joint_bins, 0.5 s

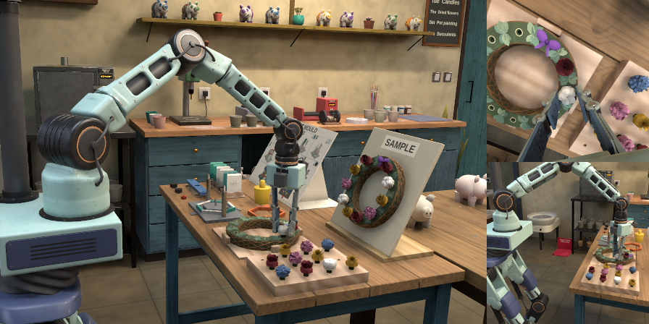R joints -31 55 -30 82 33 51 -48, 601 120 70, 1 0 -100, 63 -78 0, 33. Torso joints 369. Base. Camera -99 -1051 551, 43 88 -21, 90 -43 3

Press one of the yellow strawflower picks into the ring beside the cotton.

127 116 125 133 123 135 128 85 128 128 128 128
